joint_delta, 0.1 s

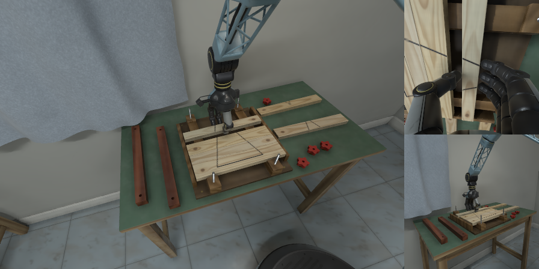R joints -13 49 -22 95 25 45 -3, 749 -16 837, -7 2 -100, 95 -30 -8, 39, tips 0 -34 175, 30 28 178, 0 28 178, -30 28 178. Torso joints 504. Base. Camera 330 337 1385, 58 -34 -74, -56 -83 -5

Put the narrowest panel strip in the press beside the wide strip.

R523534505425487625511502t500500500i500503500m500502500r500503500 B500500500
